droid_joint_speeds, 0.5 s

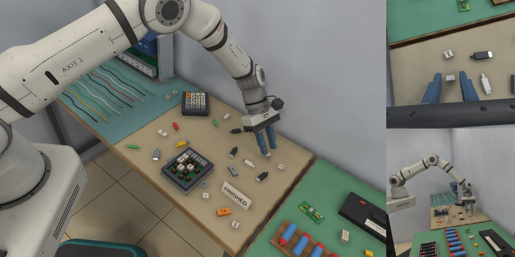R joints 56 61 77 -49 50 118, 325 -617 862, -44 -37 -81, -66 75 1, 30. Torso joints 566. Base. Camera -259 -408 1479, 72 3 -69, 9 -100 4

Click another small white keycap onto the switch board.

[0.44, 0.05, -0.36, 1.82, 0.19, -1.72, 0.73, 0.000, 0.000, 0.000, 0.000]
